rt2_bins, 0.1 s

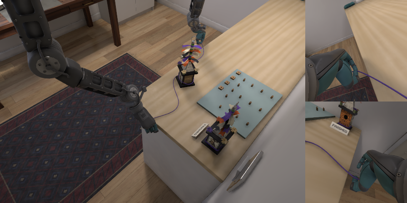R 247 -44 780, 2 13 -99, 99 -10 1, 17, tips 17 25 106, 17 70 108, 7 44 74, -10 40 66. L 10 668 800, 21 -11 -97, 13 -98 14, 0, tips 17 -39 105, 20 -48 107, 7 -45 63, -10 -43 56. Base. Camera 603 -383 1612, -44 44 -79, 70 72 1

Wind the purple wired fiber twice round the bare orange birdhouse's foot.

0 126 129 126 128 128 128 204 128 128 128 128 128 128 128 128 128 128 128 128 128 128 128 128 128 128 255 128 128 128 128 128 128 128 128 128 128 128 128 128 128 128
